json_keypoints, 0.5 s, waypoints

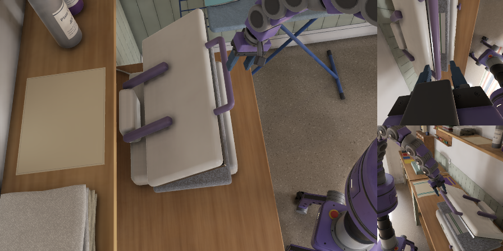R 603 -155 1287, 31 19 -93, -77 -53 -36, 48. Camera 402 472 2266, 25 -36 -90, -93 -35 -12
{"arm": {"points": [565.3, -177.8, 1398.9, 628.8, -137.3, 1299.4, 576.3, -173.5, 1274.7]}}

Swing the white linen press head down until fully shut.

{"arm": {"points": [574.4, -172.5, 1368.2, 647.0, -137.7, 1272.9, 590.8, -164.7, 1244.7]}}
